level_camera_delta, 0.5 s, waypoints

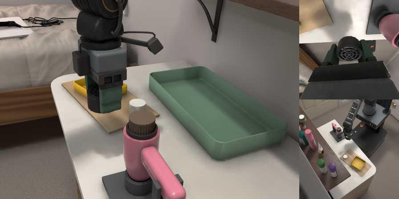R -76 266 478, 0 100 -1, 51 -1 -86, 58. Camera 403, 2 49 87, 100 -5 0

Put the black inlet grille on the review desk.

R489599513501490500490
